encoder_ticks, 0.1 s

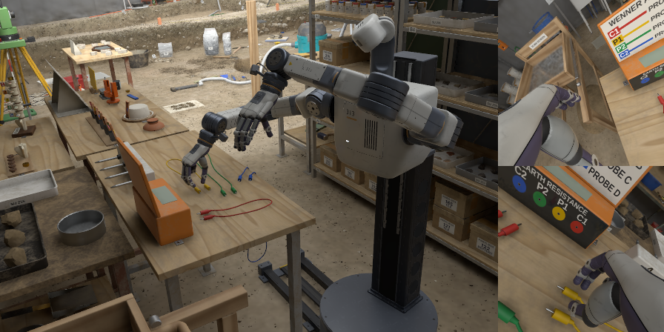R joints -17 72 20 113 62 -63 28, 476 -464 839, 1 7 -100, 99 -14 0, 24, tips 15 27 124, 23 66 125, 6 66 125, -10 40 66, -21 39 59. L joints 120 5 -86 92 83 -94 86, 490 -95 1109, 0 0 -100, -100 0 0, 96, tips 15 12 123, 21 -106 124, 4 -106 125, -13 -107 122, -28 -104 102. Torso joints 592. Base. Camera 1257 889 1600, -55 -73 -42, -78 63 -7
1854,2862,2270,3338,2748,1330,2370,24,15,27,124,23,66,125,6,66,125,-10,40,66,-21,39,59,3414,2110,1070,3095,2995,983,3029,96,15,12,123,21,-106,124,4,-106,125,-13,-107,122,-28,-104,102,592,0,0,2048

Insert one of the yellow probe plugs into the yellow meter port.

1868,2861,2227,3324,2731,1361,2374,25,15,27,124,23,66,125,6,66,125,-10,40,66,-21,39,59,3415,2111,1070,3097,2995,983,3030,96,15,12,123,21,-106,124,4,-106,125,-13,-107,122,-28,-104,102,592,0,0,2048
